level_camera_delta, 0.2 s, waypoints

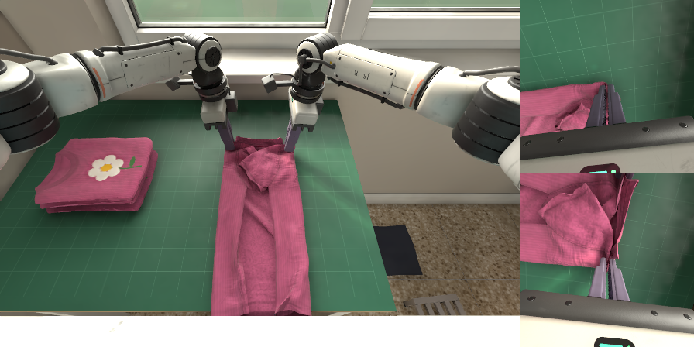R 79 500 444, -11 99 0, -1 0 100, 6. L -84 499 448, 11 99 0, 0 0 100, 5. Base. Head 0 55. Camera 1293, 0 82 57, 100 0 0

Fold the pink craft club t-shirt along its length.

R501489492500500500496 L500489492499500500502 B500500500
